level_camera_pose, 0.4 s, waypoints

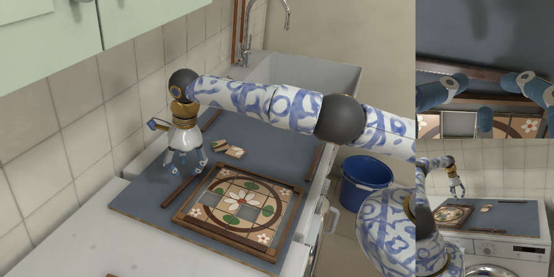R -52 573 725, -3 99 10, 77 -4 64, 37, tips 0 -27 147, 23 14 147, -23 13 147. Base. Camera 651, 1 55 83, 100 -2 0
R487643431497599510577496564037t500500500i500500500m500500500 B500500500

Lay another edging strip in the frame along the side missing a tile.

R488645431499600499587501550038
